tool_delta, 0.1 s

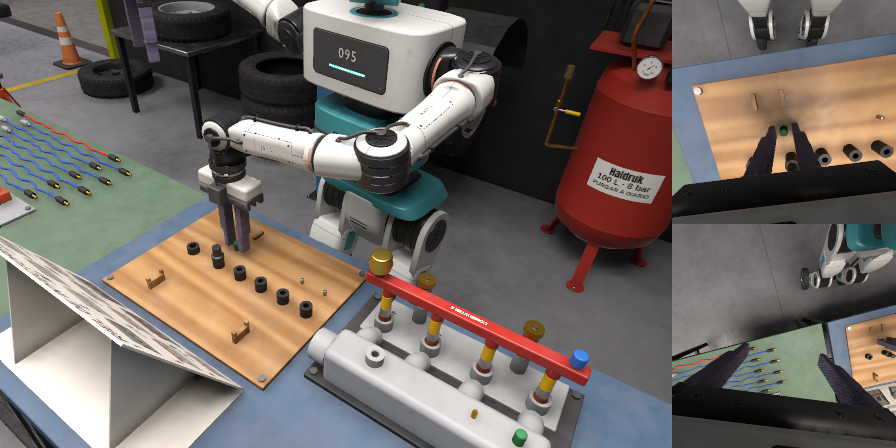R -442 343 1142, 0 100 0, 54 0 -84, 128. L -189 631 776, 0 100 0, 83 0 -56, 29. Base. Camera 651, 2 60 80, 100 -4 0

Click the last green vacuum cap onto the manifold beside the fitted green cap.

R500500500 L500500500500500500500
